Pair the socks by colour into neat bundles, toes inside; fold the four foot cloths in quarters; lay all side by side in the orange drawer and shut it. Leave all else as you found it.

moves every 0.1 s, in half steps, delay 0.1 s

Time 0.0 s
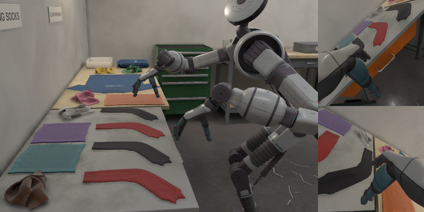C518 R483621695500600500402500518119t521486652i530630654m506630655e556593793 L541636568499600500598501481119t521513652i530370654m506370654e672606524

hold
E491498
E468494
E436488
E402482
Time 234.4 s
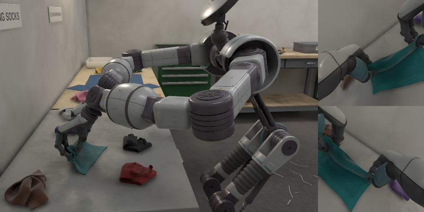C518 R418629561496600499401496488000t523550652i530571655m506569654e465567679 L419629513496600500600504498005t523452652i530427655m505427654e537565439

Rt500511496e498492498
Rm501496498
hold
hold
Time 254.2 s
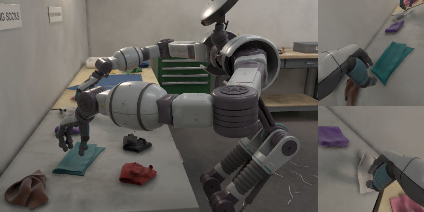C518 R393634684500600500406500465028t521534653i530582655m506582654e515558750 L424620503492599506584510446046t521475653i530409654m506409655e550560433

R502512498500498500500t500495500i500505500m500505500
R502512500t500498500i500501500m500502500
R502510500t501495500i500504500m500504500
R502512500t501493500i500506500m500507500
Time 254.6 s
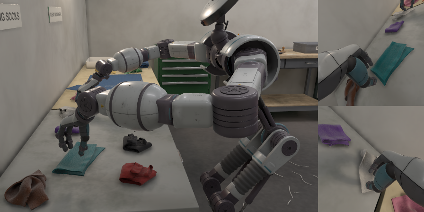C518 R394636684500600500407500464036t521530653i530586655m506586654e515559750 L424620503492599506584510446046t521475653i530409654m506409655e550560432

R500514500t500493500i500507500
R500516500
R500516500t500498500
R500518500
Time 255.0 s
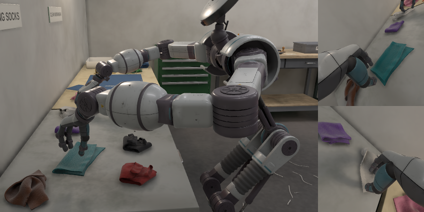C518 R394640684500600500407500464049t521523653i530593655m506593654e515560750 L424620503492599506584510446046t521475653i530409654m506409655e550560432

R500518500
R500514500
hold
hold
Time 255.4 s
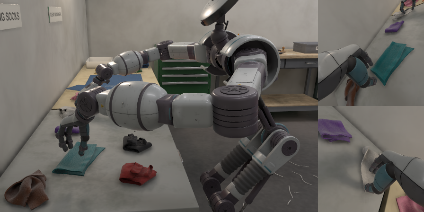C518 R394642684500600500407500464050t521523653i530593655m506593654e514561749 L425620503492599506584510446046t521475653i530409654m506409655e550560433

hold
Rt500502500i500498500m500499500
Ri500499500m500500501
Rt501509499i500495500m500498500
R500506502t501516497i500491498m500495499
Rt502522495i500486497m500492498
R500504500t501520495i500486497m500492498
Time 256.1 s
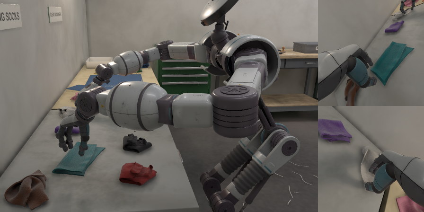C518 R394642684499600500407500464033t522534652i530586653m506589654e514561749 L425620503492599506584510446046t521475653i530409654m506409655e550560432

R500504500t501514497i500490498m500493499
R498502500t500509498i500492499m500494499
Rt500506499i500494499m500494500
Rt501507499i500494499m500495500
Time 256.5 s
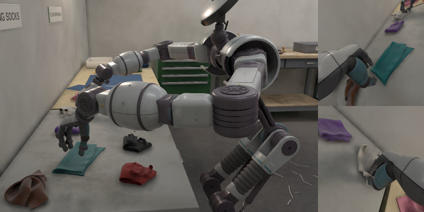C518 R394643684500600500407500464007t523550648i530574652m506580652e514561749 L425620503492599506584510446046t521475653i530409654m506409655e550560432

Rt501508498i500493499m500495500
Rt501509497i499491498m500495499
R498502500t501509497i499490498m500495500
Rt501511496
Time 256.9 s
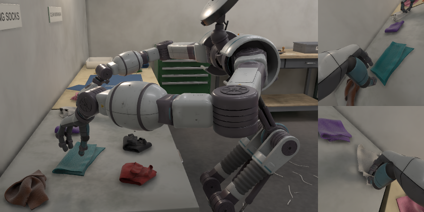C518 R394642684500600500407500464003t523551649i530573652m506575652e514561749 L425620503492599506584510446046t521475653i530409654m506409655e550560432

Ri500489497m500496499
Rt501513496m501496499
hold
Rt501514495i500488496m500496499
Rt501514495i500487496m500495498
hold
R498504498
Rt501515494i499487495m500495498
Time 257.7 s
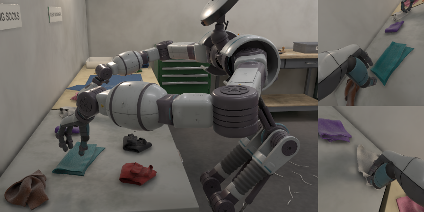C518 R393642684500600500407500464002t523551650i530572654m506573653e513561749 L425620503492599506584510446046t521475653i530409654m506409655e550560433

hold
R500504500
hold
hold
hold
Rm501495498
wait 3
R498492500t501513496i500489496m500496499
R494480497t500511497i500490497e494488497
